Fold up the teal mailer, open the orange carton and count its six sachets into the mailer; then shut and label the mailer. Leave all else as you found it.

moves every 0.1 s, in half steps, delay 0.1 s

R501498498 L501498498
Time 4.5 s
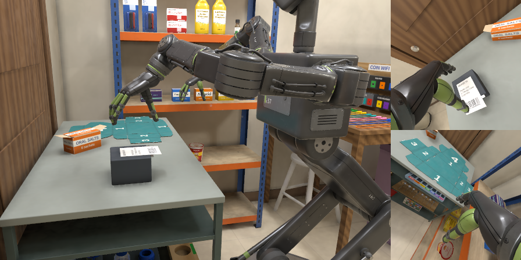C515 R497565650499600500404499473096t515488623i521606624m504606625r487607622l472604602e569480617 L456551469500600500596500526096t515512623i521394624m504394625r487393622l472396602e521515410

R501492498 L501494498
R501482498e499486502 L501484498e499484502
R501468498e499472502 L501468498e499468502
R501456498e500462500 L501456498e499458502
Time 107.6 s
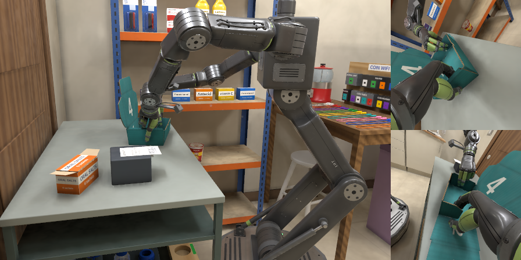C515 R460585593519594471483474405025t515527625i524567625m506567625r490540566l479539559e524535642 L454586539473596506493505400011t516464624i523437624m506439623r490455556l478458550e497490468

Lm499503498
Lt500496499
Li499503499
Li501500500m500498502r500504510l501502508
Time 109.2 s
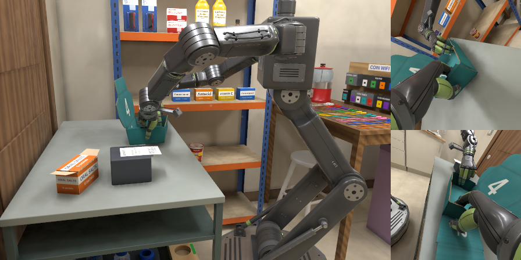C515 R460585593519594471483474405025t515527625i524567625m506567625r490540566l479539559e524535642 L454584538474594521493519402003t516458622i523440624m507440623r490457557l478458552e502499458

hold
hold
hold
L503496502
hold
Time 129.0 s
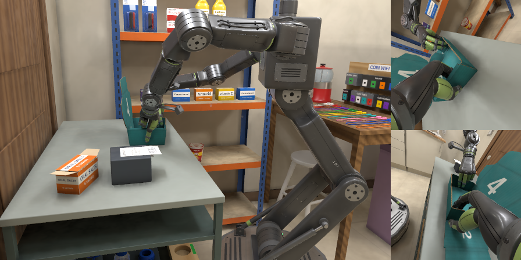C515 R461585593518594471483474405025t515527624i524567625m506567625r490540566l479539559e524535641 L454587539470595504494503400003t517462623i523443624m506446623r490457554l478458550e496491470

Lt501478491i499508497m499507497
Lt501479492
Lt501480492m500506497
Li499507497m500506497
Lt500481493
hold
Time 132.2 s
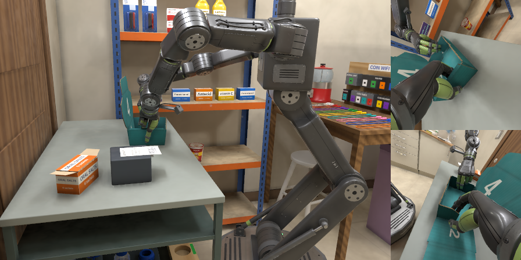C515 R454581594525594475496475403025t515527624i524567625m506567625r490540566l479539559e508520619 L454587539471596504494503400005t517463624i524442625m506444624r490457554l478458551e497490469

hold
hold
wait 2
Rt500505500i500496500m500495500
Ri500495500
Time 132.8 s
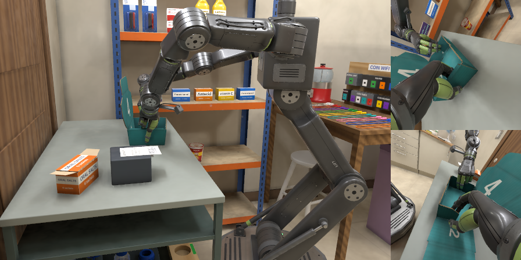C515 R454581594525594475496476403023t515528624i524566625m506566625r490540566l479539559e508519618 L454587539471596504494503400005t516463624i524442625m506444624r490457554l478458551e497490469

Rt500505500i500495500m500495500
Rt500505500i500495500m500495500
Rt500504500i500495500m500495500
Rt500505500i500495500m500495500
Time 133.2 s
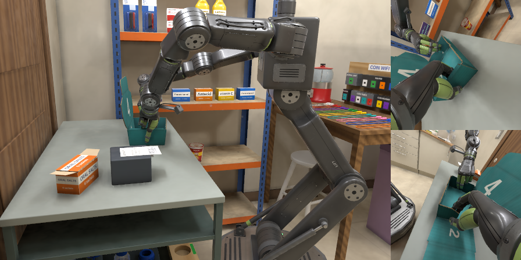C515 R454581594525594475496476403010t515535625i524559625m506559626r490540566l479539559e508519618 L454587539471596504494503400005t516463624i524442625m506444624r490457554l478458551e497490469

Rt500505500i500495500m500495500
Rt500505500i500495500m500495500
Rt500505500i500494500m500495500
Rt500502499i500498499m500499499
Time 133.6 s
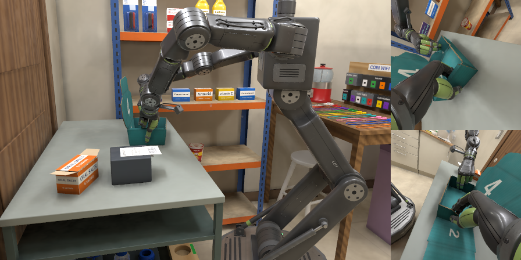C515 R454581594525594475496476403001t515538625i524554626m506554626r490540566l479539559e508519618 L454587539471596504494503400005t516463624i524442625m506444624r490456554l478458551e497490469

Rt500506497i499497498m500498498r500500499
Rt501511496i498496498m500497498r500500497l500500498
Rt501512496i498495498m500496498l501500497
Ri499494498r500500497
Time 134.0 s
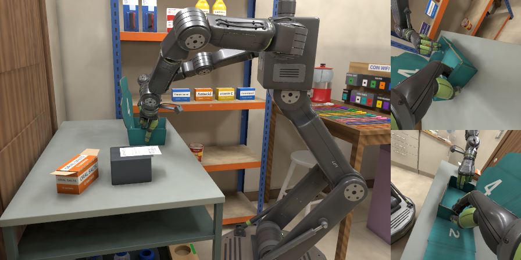C515 R454581594525594475496476403000t516540624i523554626m506554625r490540564l479539558e508519618 L454587539471596504494503400005t516463624i524442625m506444624r490457554l478458551e497490469

Rm499495497r500500497l501501497 Lt501488495i498506498
Rr500500497
Rr500500497l500500498
Rm500495498r500500497l500500498
hold
Rr500501497l500501498
hold
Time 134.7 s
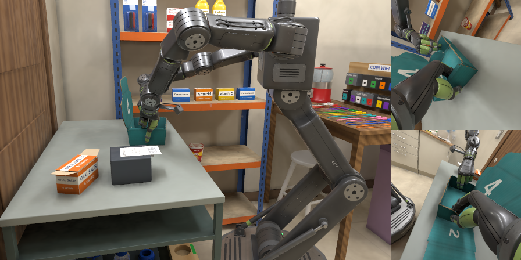C515 R454581594525594475496476403000t516540624i524554626m506554625r490541558l479540552e508519618 L454587539471596504494503400005t517463624i523442625m506444624r490457554l478458551e497490469

hold
Rr500501499l500501499
hold
hold
Ri498494498r499501499
hold
hold
R506498499
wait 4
Lt500488496
R506496502e497490486 L506506499
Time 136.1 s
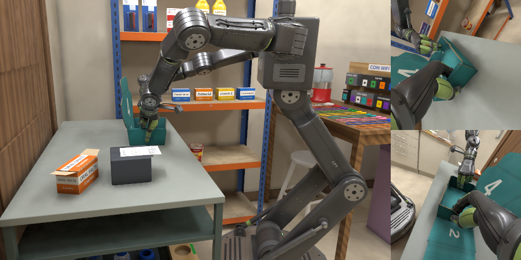C515 R454581594525594475496476403000t515540624i523554626m506554625r490542556l478541551e508519618 L454587539471596504494503400005t517463624i523442625m506444624r490457554l478458551e497490469

R508496503e495490485 L506506502 B501500501
L506506502501502498500 B501500502
R504498500
R504498500
